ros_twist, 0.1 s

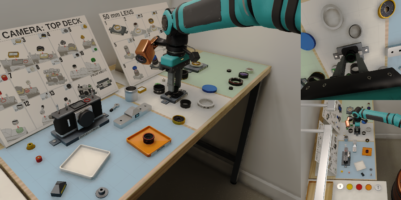R 724 -412 44, 0 0 -100, 2 100 0, 31. Camera 305 229 419, 56 -67 -49, -77 -64 -1

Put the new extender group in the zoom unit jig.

twist: {linear: {x: -0.001, y: 0.004, z: -0.020}, angular: {x: 0.00, y: 0.00, z: 0.00}}
gripper: {position: 0.021}
